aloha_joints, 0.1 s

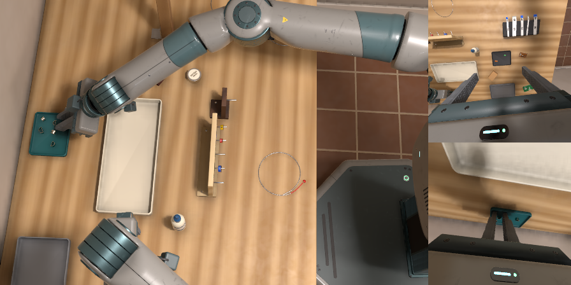R joints 87 18 -108 48 -108 44 -132, 951 -230 781, 61 -5 -79, 8 100 0, 18. L joints 112 21 -100 63 109 -98 41, 728 169 1055, 0 0 -100, 0 100 0, 128. Torso joints 592. Camera 582 292 2162, -1 -32 -95, -100 2 0
[1.962, 0.369, -1.743, 1.096, 1.905, -1.712, 0.719, 1.00, 1.518, 0.318, -1.885, 0.832, -1.887, 0.775, -2.298, 0.14, 0.592]

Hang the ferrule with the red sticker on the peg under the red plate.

[1.962, 0.369, -1.743, 1.096, 1.905, -1.712, 0.719, 1.00, 1.524, 0.319, -1.884, 0.838, -1.887, 0.780, -2.296, 0.14, 0.592]
